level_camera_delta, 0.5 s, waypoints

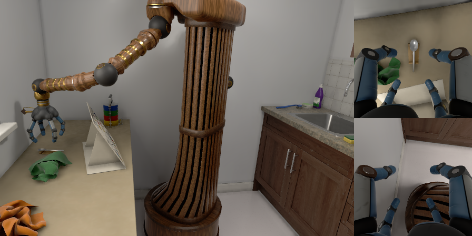R 259 795 1931, 54 83 15, -33 38 -86, 126, tips 0 -73 179, 73 0 179, 0 73 179, -73 0 179. L -697 542 1292, 4 100 1, -76 2 65, 118, tips 0 69 179, 69 0 179, 0 -69 179, -68 0 179. Base. Camera 1447, 1 30 95, 100 -5 0

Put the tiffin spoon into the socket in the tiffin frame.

R500500500500500500499i500500500m500500500r500500500 L497528502499501501457t500477500i478500500m500523500r522500500 B500500500
